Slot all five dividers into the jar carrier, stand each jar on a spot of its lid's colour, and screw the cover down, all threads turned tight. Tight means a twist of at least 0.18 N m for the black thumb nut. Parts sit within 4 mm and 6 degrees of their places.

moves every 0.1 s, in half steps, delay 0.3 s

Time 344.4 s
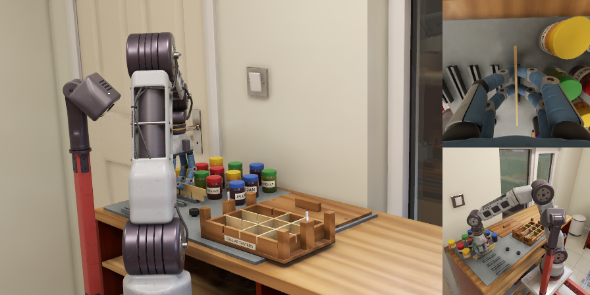C513 R463637748500600500575500566000t519493646i518507646m482506646r482493646e458538660

R537452417498458499500
R542466410498454499500
R544478409500452500500
R545484407500452500500
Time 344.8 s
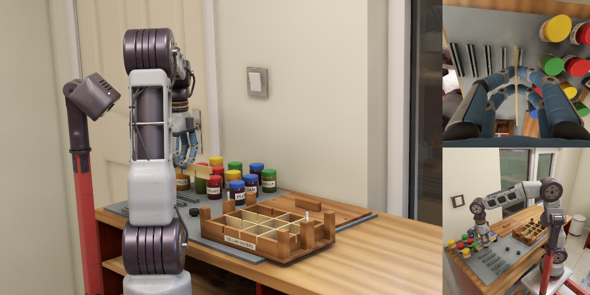C513 R466620741500600500565500576000t519493646i518507646m482506646r482493646e458535648

R545488405498452499500
R544492403499450497500
R546494403499450497500
R545494405498450499500
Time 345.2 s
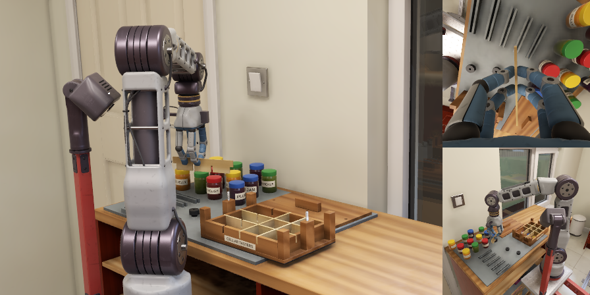C513 R474615724499600501539500592000t519493646i518507646m482506646r482493646e457532629

R545496405498450499500
R545496405499450497500
R545500405499452497500
R545504405498452499500
